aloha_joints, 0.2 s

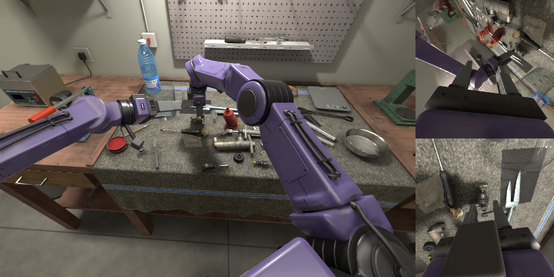R joints 113 10 13 40 137 76 95, 713 -307 974, 18 -8 -98, 90 -39 20, 38. L joints 106 20 76 83 -14 -28 -5, 570 -147 1125, 16 -93 -34, 64 36 -68, 55. Torso joints 740. Camera 121 -38 1457, 62 -33 -72, -47 -88 0
[1.848, 0.350, 1.323, 1.440, -0.236, -0.483, -0.091, 0.59, 1.972, 0.168, 0.229, 0.695, 2.397, 1.320, 1.656, 0.40, 0.740]

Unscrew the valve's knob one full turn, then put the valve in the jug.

[1.848, 0.350, 1.322, 1.440, -0.236, -0.483, -0.090, 0.59, 1.973, 0.187, 0.208, 0.728, 2.402, 1.311, 1.763, 0.40, 0.740]
